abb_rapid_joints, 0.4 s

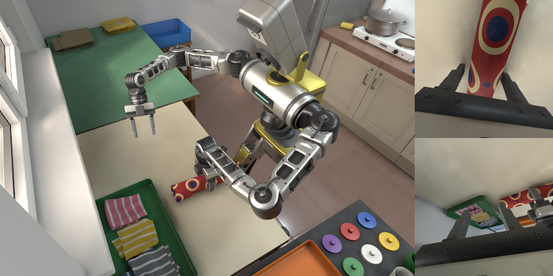R joints 73 60 -69 94 104 -72 -44, 495 -229 164, 16 52 -84, -96 28 -1, 60. L joints 72 19 -94 106 71 -86 85, 348 13 21, 0 0 -100, 7 100 0, 76. Torso joints 373. Base. Camera 668 553 919, -36 -60 -72, -86 51 0
T_ROB_R: MoveAbsJ [73.3,60.3,-69.0,94.2,104.4,-72.1,-43.9], vmax, fine, tool0;
T_ROB_R: g_MoveTo 59.5;
T_ROB_L: MoveAbsJ [72.0,18.7,-93.6,106.2,71.2,-86.0,84.8], vmax, fine, tool0;
T_ROB_L: g_MoveTo 76.3;
Set_torso [373.3];
Set_base [0.0,0.0,0.0];

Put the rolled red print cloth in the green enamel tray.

T_ROB_L: g_MoveTo 73.3;
